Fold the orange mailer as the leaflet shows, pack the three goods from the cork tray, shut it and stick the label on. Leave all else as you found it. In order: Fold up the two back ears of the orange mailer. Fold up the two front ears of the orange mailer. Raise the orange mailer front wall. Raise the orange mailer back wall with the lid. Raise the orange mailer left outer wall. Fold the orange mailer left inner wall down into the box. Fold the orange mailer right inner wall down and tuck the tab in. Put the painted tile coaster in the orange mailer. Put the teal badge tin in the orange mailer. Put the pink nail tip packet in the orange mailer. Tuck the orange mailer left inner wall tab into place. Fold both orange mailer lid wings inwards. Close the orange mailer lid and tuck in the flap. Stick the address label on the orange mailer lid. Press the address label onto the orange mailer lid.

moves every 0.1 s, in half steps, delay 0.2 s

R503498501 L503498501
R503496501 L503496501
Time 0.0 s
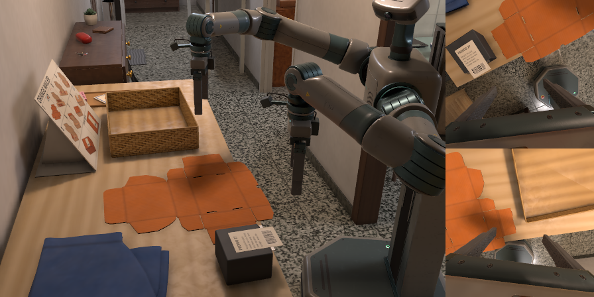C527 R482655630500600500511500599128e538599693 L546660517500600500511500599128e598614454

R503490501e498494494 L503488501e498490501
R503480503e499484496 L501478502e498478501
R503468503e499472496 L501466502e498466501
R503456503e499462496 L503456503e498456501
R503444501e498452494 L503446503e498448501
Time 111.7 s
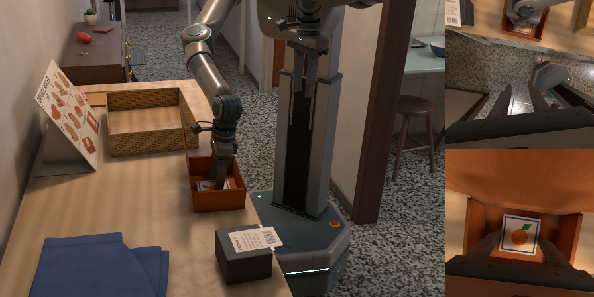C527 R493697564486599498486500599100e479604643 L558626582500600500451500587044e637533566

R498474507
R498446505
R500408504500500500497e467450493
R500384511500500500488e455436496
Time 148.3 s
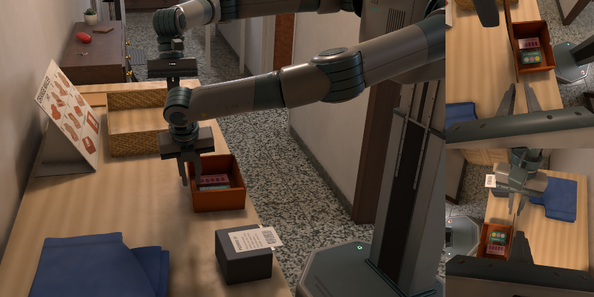C527 R468635542505594466401500485000e500574643 L479666524504593537598490514024e559581491

R523496504
R530498505
R535500508
R544506508 L504498500500500500500
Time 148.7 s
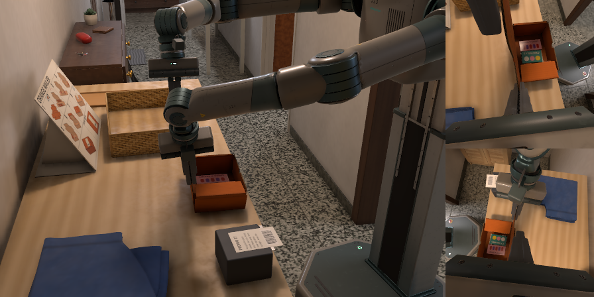C527 R470634543505594466401500485000e500574645 L479667526504593537598490515002e559582491

R554514511
R558530512
R558546512e501522519
R554562511e503534512
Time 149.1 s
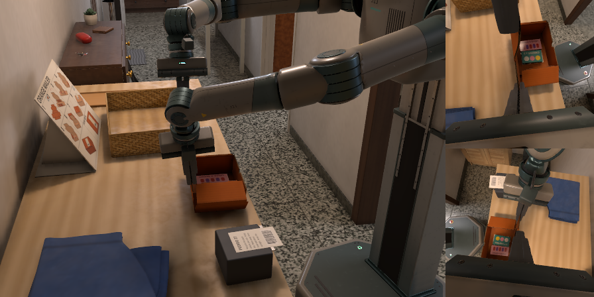C527 R477635544504594466401499486000e500575649 L479667526503593537599492514002e559581490

R549570511500500500500e503536514
R540574508500500506500
R528572506498500516500
R510566503496500523500
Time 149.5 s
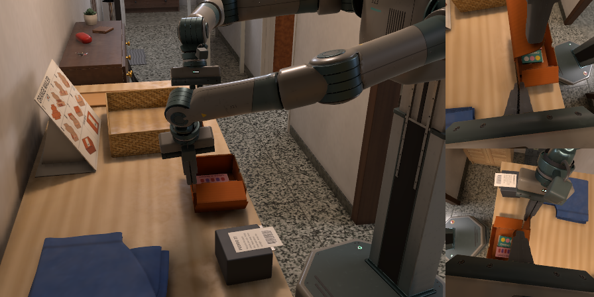C527 R485645545503594465401498486000e500580652 L479667526503593537599491514002e559582490

R491562499496498527500
R474552495497498525500
R467542493498500522500
R473528496498500516500
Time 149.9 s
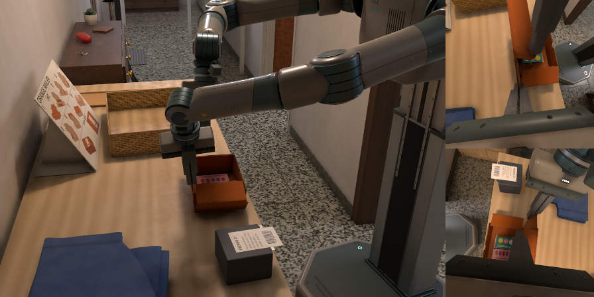C527 R485653545492593463402486486000e501585654 L479667526503593537599491514002e559582491

hold
R507504508501500497500
R530498516503500486500
R556490528505500474500
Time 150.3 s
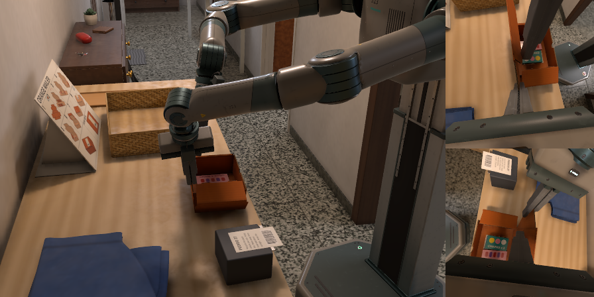C527 R481657544484591462404478486000e501586654 L479667526504593537598490515002e558582491

R571486543507500467500
R560486571507500469500e500494554
R537492599505500474510e502492581
R509498621502500484506
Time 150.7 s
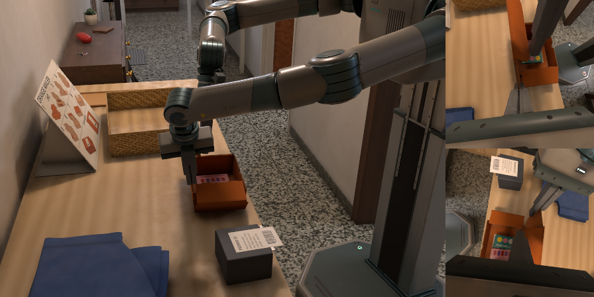C527 R491656550499594465401493485000e501586658 L479667526504593537598490514002e559582491

R492502632501500491507
R482506636
R478506635502500499512
R477506634
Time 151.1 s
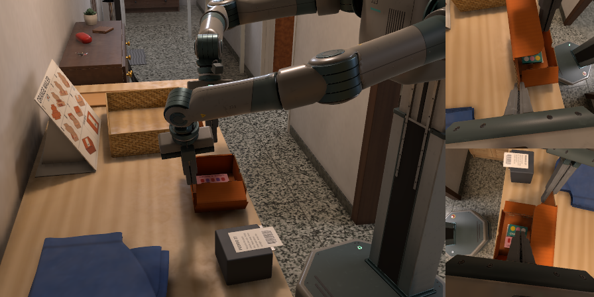C527 R492656567505594465401500486008e504585677 L479667526504593537598490514002e559582491

R475506634502500499506
R473508633e537492606
R467510629500500500506e537488595
R444518604500500500500
